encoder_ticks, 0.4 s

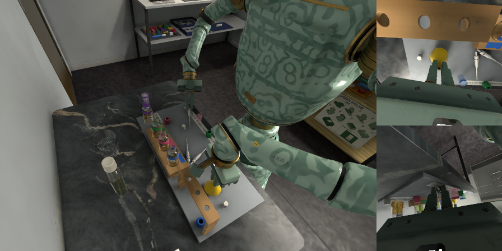R joints -8 61 -34 122 72 -31 151, 308 -184 27, 33 67 -67, -90 44 0, 11. L joints 74 45 -91 110 97 -96 87, 423 194 83, -1 0 -100, -16 -99 0, 11. Torso joints 321. Base. Camera 645 369 607, -35 -57 -74, -88 47 6
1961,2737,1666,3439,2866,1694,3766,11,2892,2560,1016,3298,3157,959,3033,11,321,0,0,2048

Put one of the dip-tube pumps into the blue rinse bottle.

1959,2742,1693,3490,2817,1647,3840,8,2875,2581,1004,3362,3122,965,3078,8,321,0,0,2048
